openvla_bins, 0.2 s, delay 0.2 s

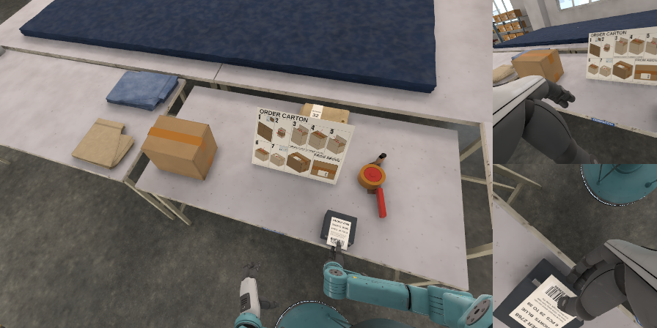R 353 326 944, 35 -62 70, -2 75 67, 22, tips 15 28 124, 21 65 125, 4 65 125. L 58 356 719, 51 16 84, 45 79 -42, 96, tips 15 12 123, 22 -105 124, 4 -107 125. Base. Camera 1850, -11 -49 -87

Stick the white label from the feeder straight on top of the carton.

128 128 128 128 128 128 59 128 128 128 128 128 128 128 128 128 128 128 128 128 128 128 255 128 128 128 128 128 128 128 128 128 128 128 128
